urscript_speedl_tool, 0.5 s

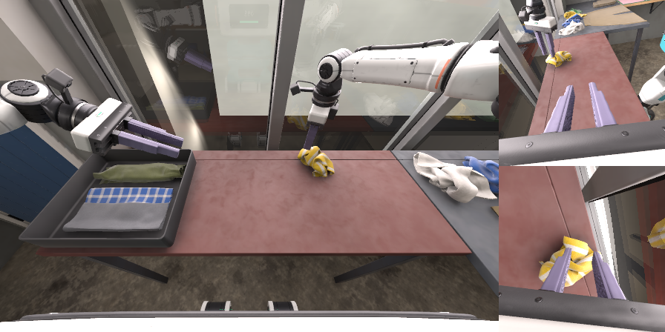R 219 398 467, 5 99 10, 42 -12 90, 38. L -180 274 303, 89 45 1, 1 0 -100, 28. Base. Head 0 49. Camera 1281, 0 75 66, 100 0 0

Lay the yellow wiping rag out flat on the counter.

speedl(in_tool([0.005, 0.000, 0.039, 0.00, 0.00, 0.00]), a=5) # right
rq_move(178) # right
speedl(in_tool([0.000, 0.000, 0.000, 0.00, 0.00, 0.00]), a=5) # left
rq_move(199) # left
set_base([0.000, 0.000, 0.000])
set_head([0.00, 0.00])
